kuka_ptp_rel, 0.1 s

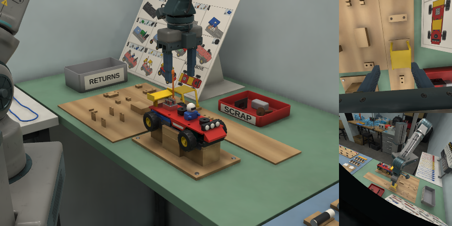R joints 26 36 -36 96 24 57 78, 389 -413 99, -1 0 -100, 52 -85 -1, 62. Torso joints 432. Base. Camera -752 -260 476, 92 -10 -39, -11 -99 -1

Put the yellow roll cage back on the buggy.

PTP_REL {A1 0.43, A2 0.98, A3 0.41, A4 -0.50, A5 0.45, A6 -0.40, A7 -0.19}
